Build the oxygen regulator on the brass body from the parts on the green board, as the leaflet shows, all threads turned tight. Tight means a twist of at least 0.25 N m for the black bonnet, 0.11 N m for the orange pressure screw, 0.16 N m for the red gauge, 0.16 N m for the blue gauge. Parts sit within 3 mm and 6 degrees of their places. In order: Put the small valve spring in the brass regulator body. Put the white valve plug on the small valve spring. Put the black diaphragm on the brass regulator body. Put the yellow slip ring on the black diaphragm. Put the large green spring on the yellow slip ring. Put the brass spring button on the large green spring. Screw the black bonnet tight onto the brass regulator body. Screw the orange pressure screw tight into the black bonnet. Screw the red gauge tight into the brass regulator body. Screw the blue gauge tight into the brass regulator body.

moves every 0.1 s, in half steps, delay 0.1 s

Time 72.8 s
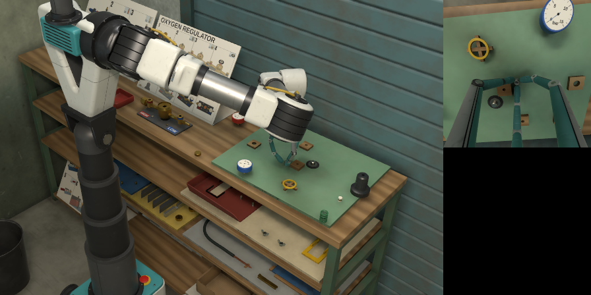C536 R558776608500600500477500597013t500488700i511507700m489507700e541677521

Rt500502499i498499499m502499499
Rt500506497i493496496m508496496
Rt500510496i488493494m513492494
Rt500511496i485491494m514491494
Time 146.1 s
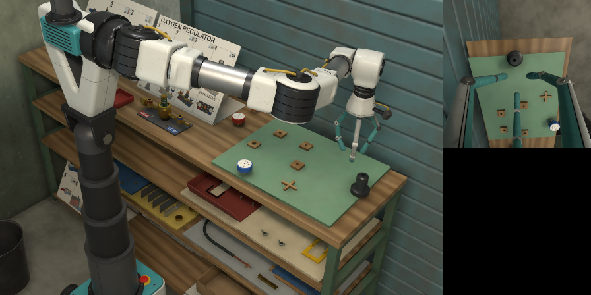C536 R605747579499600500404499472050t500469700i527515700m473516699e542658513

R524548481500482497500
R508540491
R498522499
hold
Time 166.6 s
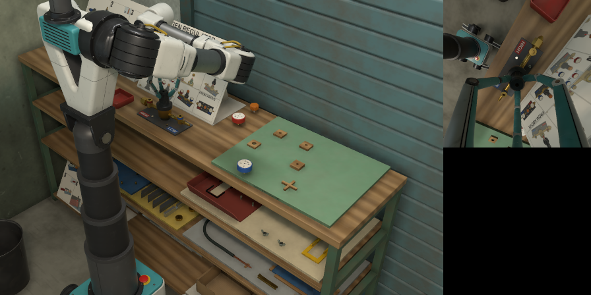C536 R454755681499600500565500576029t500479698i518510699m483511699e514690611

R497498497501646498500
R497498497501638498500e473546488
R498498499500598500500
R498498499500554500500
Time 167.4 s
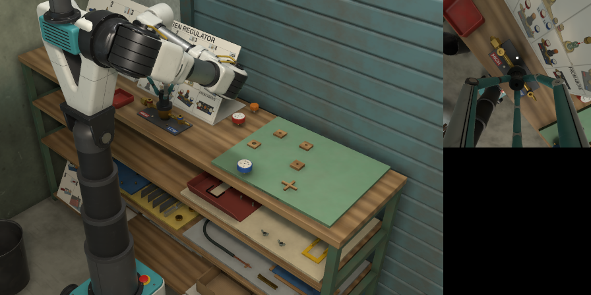C536 R454755680500600500596500471029t500478698i518510699m482510699e508701608

Rt500510498i486494496m512491496
R496498499498498499500t500499500i500500501m501500500
R496498499498490499500i501501500m499500500
R496498499500476500500t500499500i501501500m499501500
R496498499500440500500t500499499i501501499m498501499
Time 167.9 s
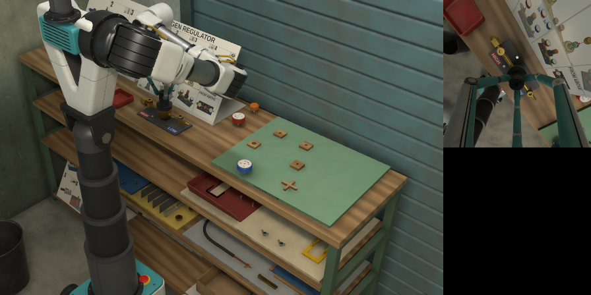C536 R454755680500600500596500473033t500476699i520511699m481511699e508700608

R497498500500402500500t500498500i501501500m498501500
R497498500500372500500t500497500i502501500m498501500
R497498500500360500500t500499500i502500499e528448513
R497498500500356500500t500499500i503501500m498501500
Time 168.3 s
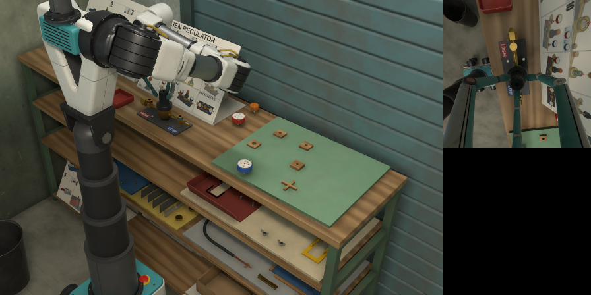C536 R454755680500600500596500527038t500473699i521513699m479512699e511696609

R498498499500356500500m498501500
R497498500499356502500t500499501m498501501
R497498500499356502500t500499501
R497498500499354502500i501501500e517450511
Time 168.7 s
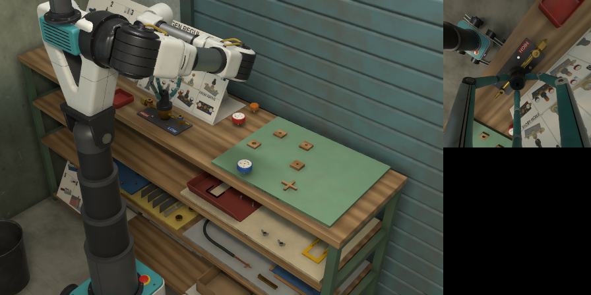C536 R454755680500600500546500589042t500473699i524513699m476514699e514688611

R497498500500354500500t500499500
R497498500500354500500
R496498499500354500500
R497498497500354500500
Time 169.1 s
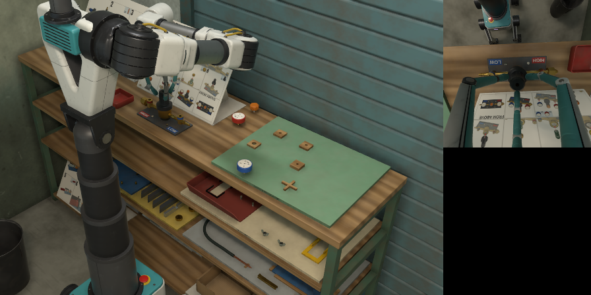C536 R454755680500600500475500597044t500472700i525514699m476514700e517680613

R497498500500356500500
R497498500500356500500
R497498500500354500500e505460510
R497498500500354500500
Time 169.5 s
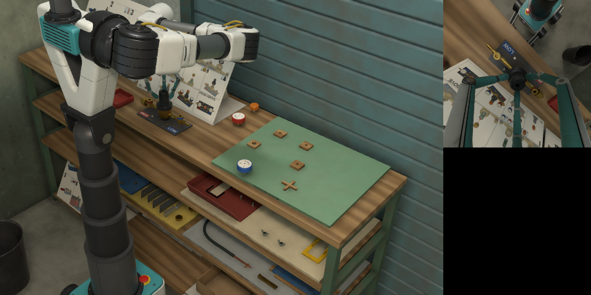C536 R454755680500600500408500538044t500471699i525514699m476514700e518675615

R496498499500354500500
R497498500500354500500
R498498499500354500500
R497498500500356500500
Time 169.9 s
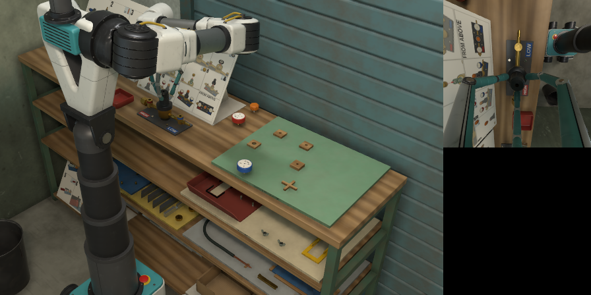C536 R454755680500600500410500457044t500471699i525514699m476514700e518669616

R497498500500356500500
R497498500500354500500e498470509
R498498499500362500500
R498498499500400500500
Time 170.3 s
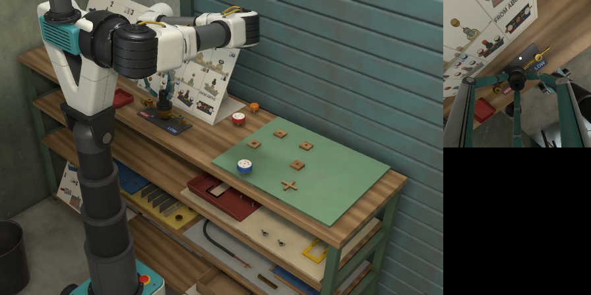C536 R454755680500600500470500405044t500471699i525514699m476514700e518665617

hold
hold
R496498499500494500500
hold
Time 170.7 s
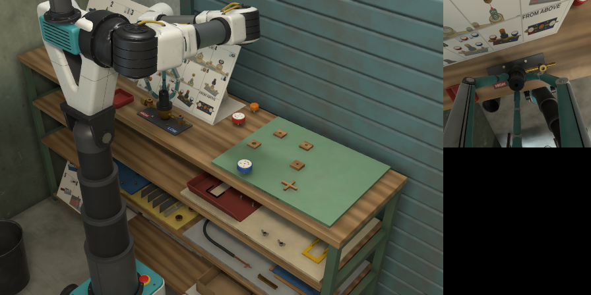C536 R454755680500600500503500400044t500471699i525514699m476514700e518662618

hold
R497498500t500505500i496498500m505497500
hold
R497498500500502500500t500505500m505497499
Rt500505500i496498501m505497500
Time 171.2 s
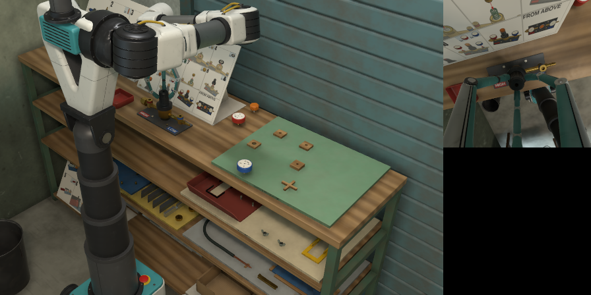C536 R454755680500600500503500400036t500475699i522513699m480512700e518662618

R497498500500506500500t500501500m501499500
R498498499501516498500i496497500
R498500499501554498500t500506499i495497498m507496498
R497500500500594500500t500514496i486492495m517490494
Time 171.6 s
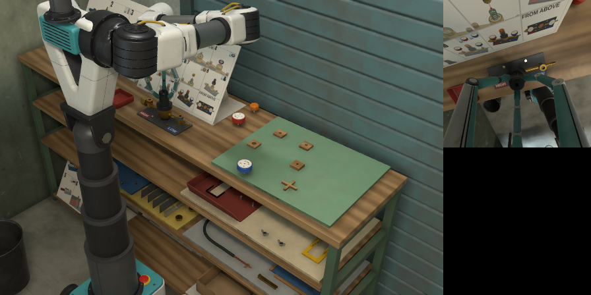C536 R454755680500600500500500400033t500476700i519511700m480512700e518662618

R497500500500626500500t500518495i481491493m521487492e501520496
R498498499500640500500t500516495m519486492
R498498499498644499500
R498498499498646499500
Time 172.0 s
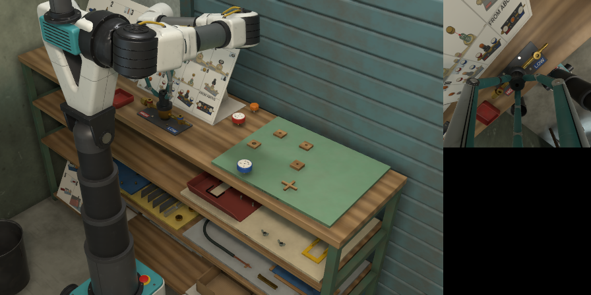C536 R454755680500600500443500418030t500479699i518510699m482512700e518665617

R497498500500646500500
R498498499500646500500
R498498499500646500500e499528492
R498498499498648499500
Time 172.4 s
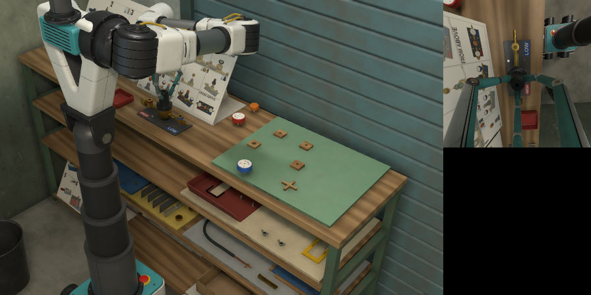C536 R454755680500600500403500477030t500479699i518511699m482512700e518671616

R497498500498648499500t500515495i480489492m521484491
R497498500500646497500t500517494i478487491m523482490
R497498500501646498500t500515495i480489492m520484491
R498498499501646498500t500514496i481490493m519485492
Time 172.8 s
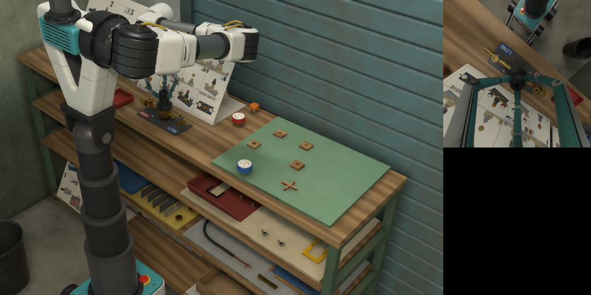C536 R454755680500600500424500565029t500479699i518511699m482512700e518676615

R498498499500648500500t500515496i480490493m520484492e493538489
R498498499500646500500t500514496i481491493m518485492
R498498499500646500500t500516495i478489492m521483491
R498498499500646500500t500519494i475488490m523482490
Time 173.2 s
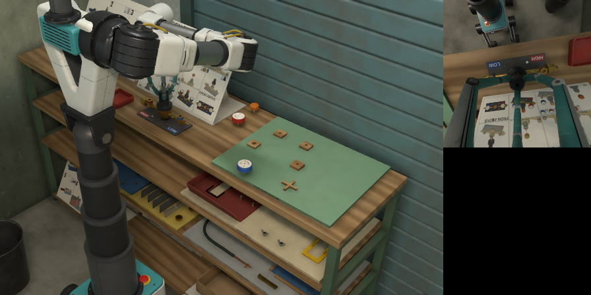C536 R454755680500600500496500600030t500479699i518511699m482511700e516682613

R498498499500646500500t500521493i473486489m526481488e485542490
R498498499500648500500
R498498499498648499500
R498498499498646499500t500517495i477489491m521483491
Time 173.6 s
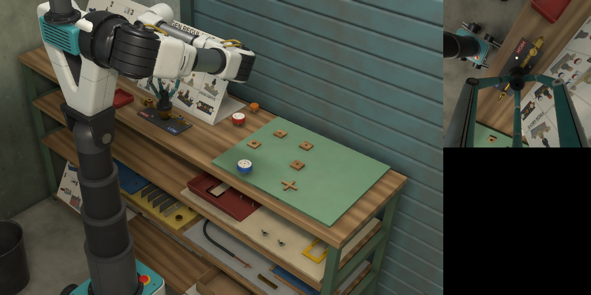C536 R454755681500600500571500570029t500479699i518511699m482511699e514690611

R498498499498646499500t500520494i474488490m524481490e475546489
R498498499501638498500t500517495i476489491m521483491
R497498497501600498500t500520494i474488490m524482490
R497498497501556498500t500521493i474487489m526482488
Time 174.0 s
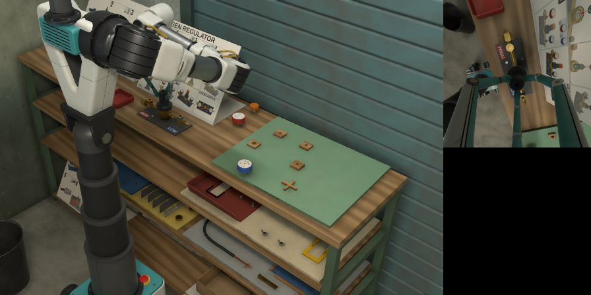C536 R454755681500600500600500495029t500478699i518511699m482510699e510698609

hold
hold
Rm526482489
hold
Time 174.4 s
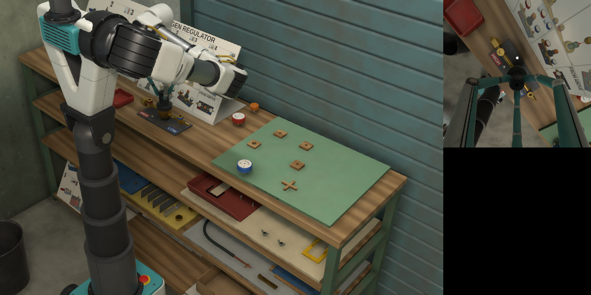C536 R454755681500600500596500471029t500478699i518510699m482510699e508700608

Rt500511497i487493495m513491495
Rt500501500i500500501m501500500
R497498497500494500500t500499500i501501500m499500500
R496498499500486500500t500499500i501501500m499501500
R497498500500460500500t500499500i501501500m498501500
R497498500500418500500t500498500i501501500m498501500
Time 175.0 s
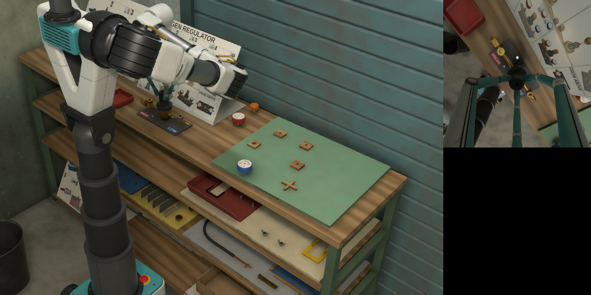C536 R454755680500600500596500472033t500476699i520511700m481511700e509700608

R497498500500382500500t500496500i504502500m496503500e527452512
R497498500500360500500
R497498500500354500500
R498498499498352499500m499500500
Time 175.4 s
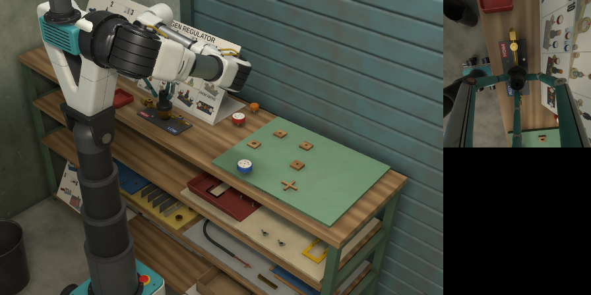C536 R454755680500600500596500529042t500472699i523514700m477514700e512694610

R497498500500352500500
R497498500499350502500e518450513
R496498499499350502500
R498498499500350500500
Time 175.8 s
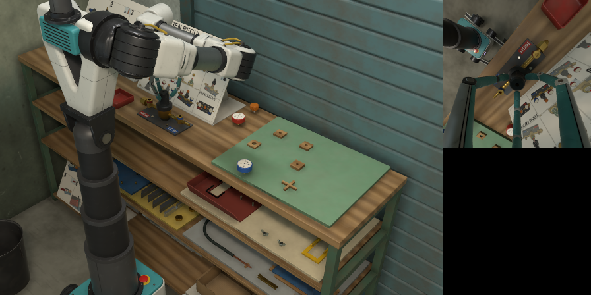C536 R454755680500600500542500591043t500472699i524514700m476514700e515686612

R497498500500350500500
R497498500500350500500
R496498499500350500500e508454512
R497498500500352500500
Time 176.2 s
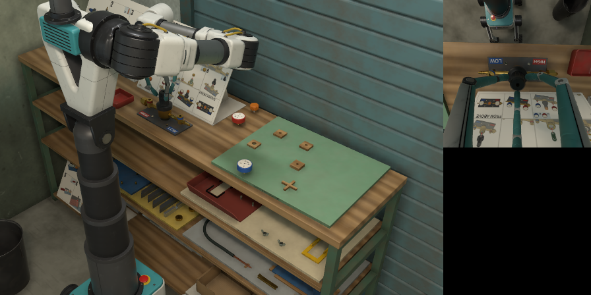C536 R454755680500600500459500591043t500472699i524514700m476514700e517679614

R497498500500352500500
R498498499500350500500
R497498500500350500500
R496498499500350500500
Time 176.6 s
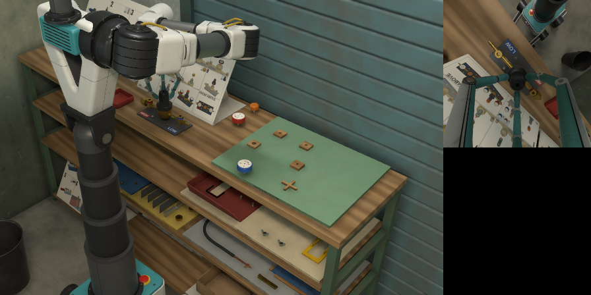C536 R454755680500600500405500530043t500472699i524514700m476514700e518673615

R496498499500350500500
R497498500500350500500e501466508
R497498500500350500500
R497498500500352500500
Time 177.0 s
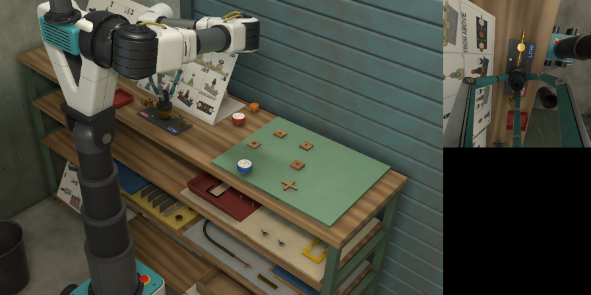C536 R454755680500600500415500448043t500472699i524514700m476514700e518668617

R498498499500352500500
R498498499500350500500
R498498499500376500500
R497498500500420500500e500482503
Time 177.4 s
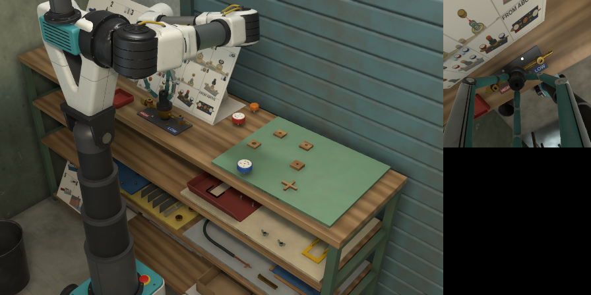C536 R454755680500600500483500402043t500472699i524514700m476514700e518663618

hold
hold
hold
hold
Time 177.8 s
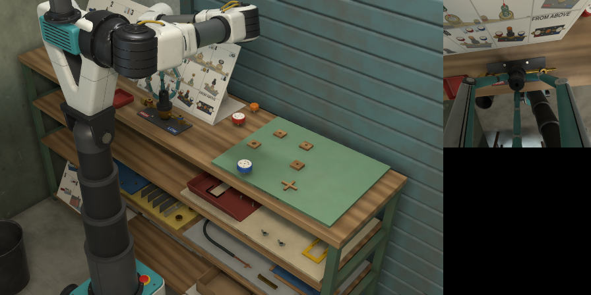C536 R454755680500600500517500401043t500472699i524514700m476514700e518661618

Rt500503500i497498500m503498500
Rt500505500i495497500m505497500
R496498499500502500500t500505500
Rt500505500i495497500m505497500
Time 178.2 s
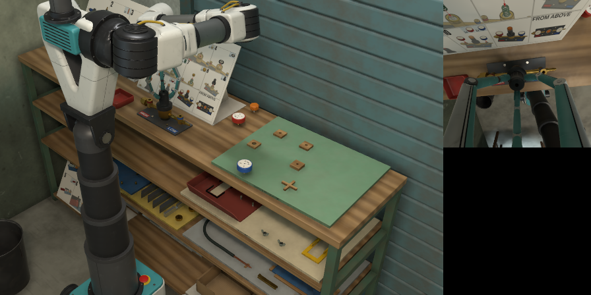C536 R454755680500600500518500402035t500476699i520512700m479512700e518661618

R498498499500506500500t500500499i495497500m501500500
R498500499501516498500t500504499i494497498m506497498
R497500500501554498500t500513496i485491494m516491494
R496500499500594500500t500516496i482490493m519488493
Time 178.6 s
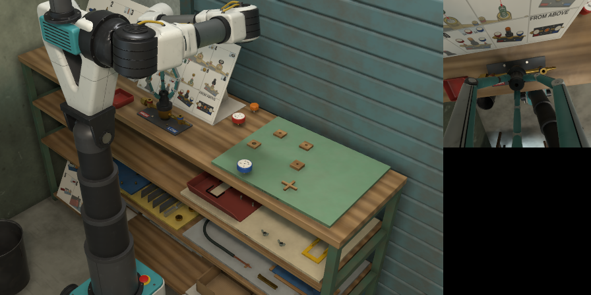C536 R454755680500600500512500401032t500477699i519510700m481512700e518661618

R497498500500626500500
R497498500500640500500i481492494e502522494
R497498500500644500500t500514496i481493493m516486493
R497498500500646500500
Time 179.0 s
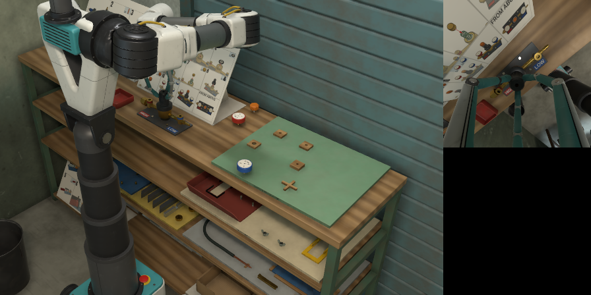C536 R454755680500600500446500416030t500478699i519509699m482512699e518664617

R497498500500646500500
R497498500498646499500
R497498500498646499500
R497498500498646499500
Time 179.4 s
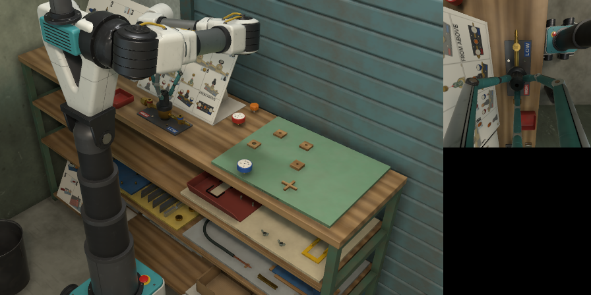C536 R454755680500600500402500483030t500478699i518511699m481511699e518669616

R497498500500646500500t500514496i481491493m518486493e498530490
R497498500501646498500
R498498499501646498500t500515495i481490492m520485492
R498498499500646500500t500516495i479488492m521485491
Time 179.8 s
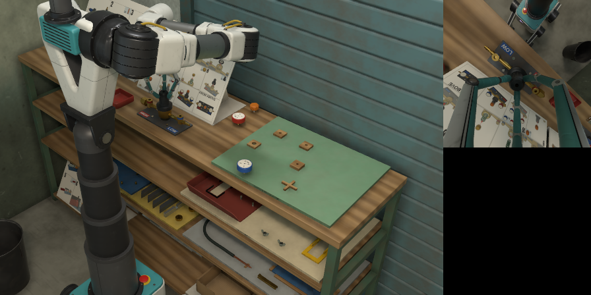C536 R454755680500600500421500561030t500478699i517511699m481511699e518675615

R500498500500646500500t500517494i478487491m523484490e495536490
R500498500500646500500t500518494i476486490m525483489
R498498499498646499500t500519494i475485489m525482489
R498498499498648499500i474486489
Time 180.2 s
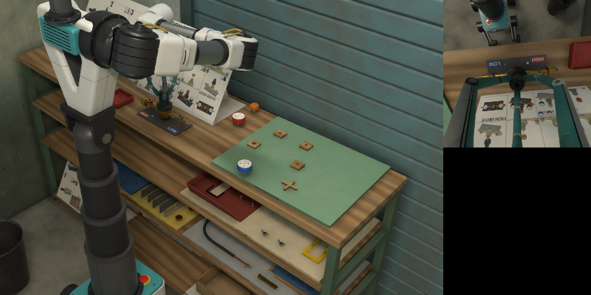C536 R454755680500600500481500598030t500479698i518511699m482511699e517681613

R498498499500648500500
R498498499500644500500e486540488
R498498499500628500500
R498498499498608499500i472490489m523479489
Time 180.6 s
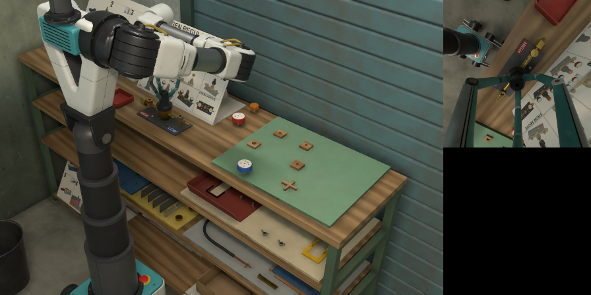C536 R454756681500600500567500574030t500479698i520508699m484513699e514688611

R497498497498586499500i470492489m520477490
R496498499501568498500i469494489m517474490
R497498497501556498500
R497498500501544498500i467497489m516473490
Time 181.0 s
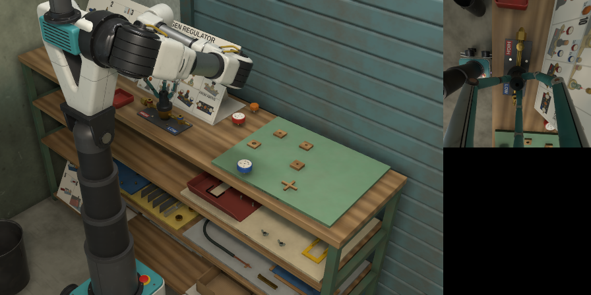C536 R454756680500600500594500534029t500479698i521506699m486515699e512693610

R497498500500530500500
Ri466500489m516471490
hold
Ri466501489m515469489
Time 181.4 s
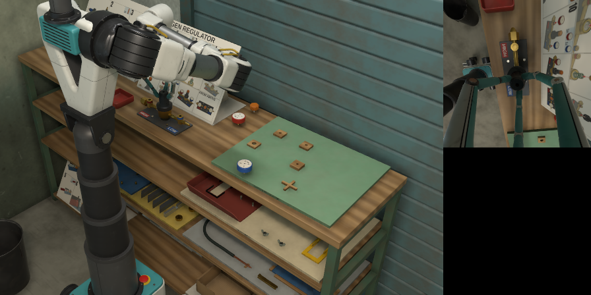C536 R454756680500600500598500520029t500479698i521506699m485514699e511695610

hold
Ri465502489
Rt500510498i484497496m510488496
Rt500501500i501498500m501501500
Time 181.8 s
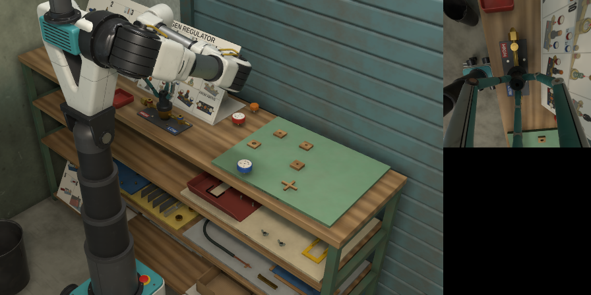C536 R454756680500600500598500519029t500479698i519509699m484512699e511695610

Rt500499500i502498500m500501500
R497498500t500499500i501500500m498500500
Rt500498500i501501500m498500500
Rt500498500i502501500m497501500
Rt500497500i503502500m497501500
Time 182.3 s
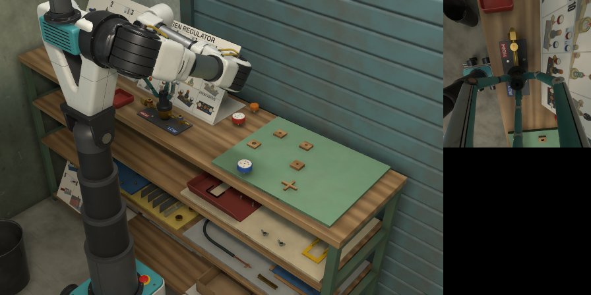C536 R454755680500600500598500519034t500476699i523507700m482514699e511695610

Ri502503500m496501500
Ri501504500m496500500
Rt500499500i500504500m497499500
hold
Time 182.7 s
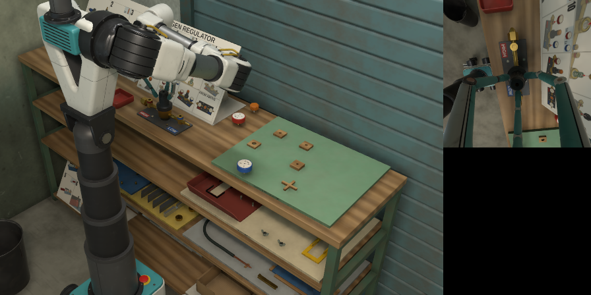C536 R454755680500600500598500518041t500473699i525511700m478515699e511695610

Rt500499500i499502500
Rm499500500
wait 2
R497478500t500498501i501500500m499500500e508482506
R501456498500494500500e521454512
R514426493501468498500t500499500e542424509
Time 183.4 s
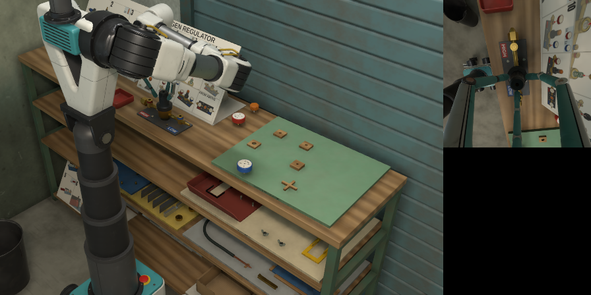C536 R454755680500600500598500518044t500472699i525514700m475514699e511695610

R536414486503440500500e558414494
R569434474504418498500
R599468463504412501500
R618500456503412500500
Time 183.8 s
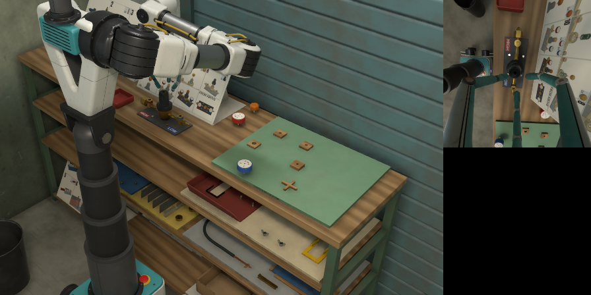C536 R460743679500600502590499544045t500471699i525514700m475514699e520683609

R628516454504416498500
R629524452505418497500
R628526454505418497500
R629526460504416495500
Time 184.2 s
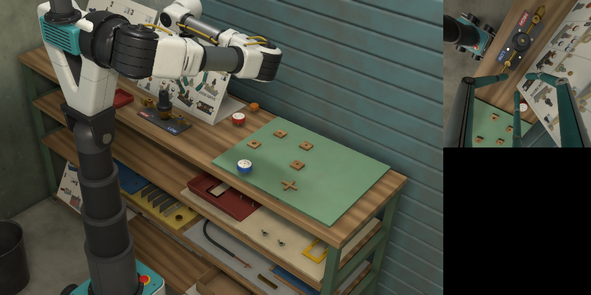C536 R480745672499600504559497581045t500471699i525514700m475514699e533679593

R631528469504412495500
R632530484505408494500
R633530500506402492500
R631530525508398491500
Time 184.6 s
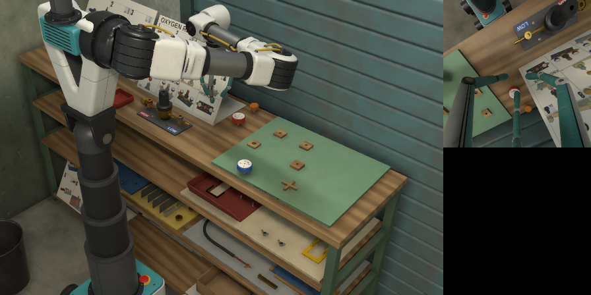C536 R502750666498600507514494599045t500471699i525514700m475514699e540676578

R625528548508396491500
R612526572508396491500
R597524590508400488500
R581524605508404488500
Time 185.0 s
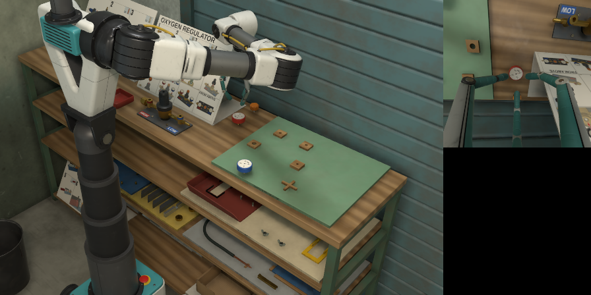C536 R523755673497600510457490590045t500471699i525514700m475514699e541674576

R566526608508412488500
R544540587506426490500
R525554558506444492500
R508554528505466494500
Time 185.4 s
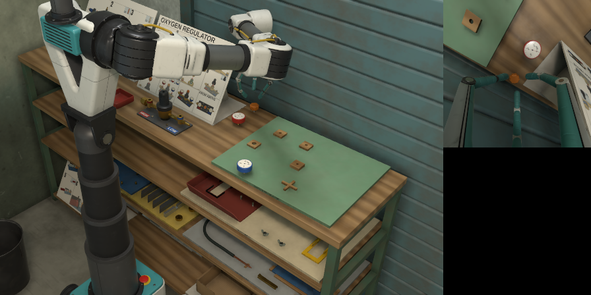C536 R536760690497599512418491557045t500471699i525514700m475514699e536674590

R501542511
hold
R496510502
R497502500
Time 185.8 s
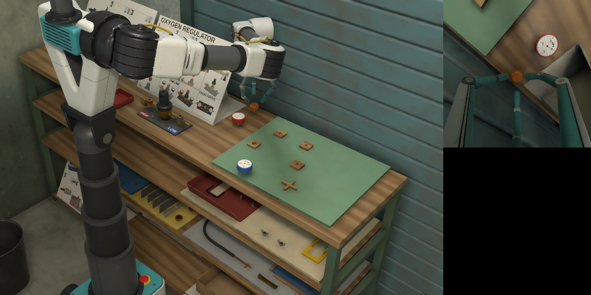C536 R537768694497599513411492544045t500471699i525514700m475514699e533677594

hold
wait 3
R497496500
R496494499
hold
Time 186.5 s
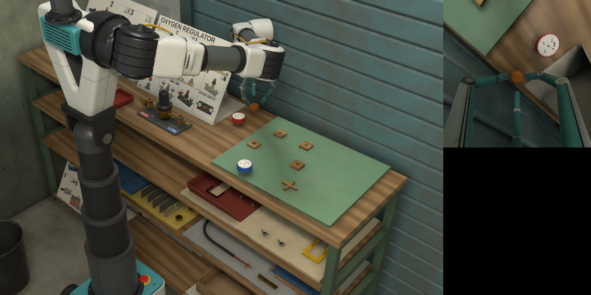C536 R537768694498599514411492544045t500471699i525514700m475514699e533678594

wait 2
R497498500
hold
R497500500
R497512500e496500507
R497524500
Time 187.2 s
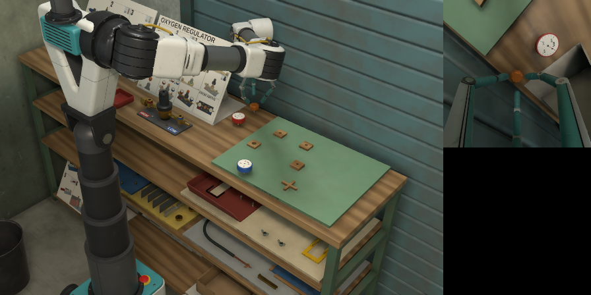C536 R537768694498599514411492544045t500471699i525514700m475514699e533677594

R497534503
R497538503
R497532503
R497522500
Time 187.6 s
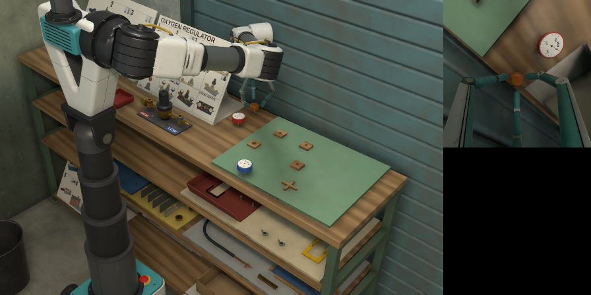C536 R537773694497599513411492544045t500471699i525514700m475514699e532679595

hold
R496504499
hold
hold
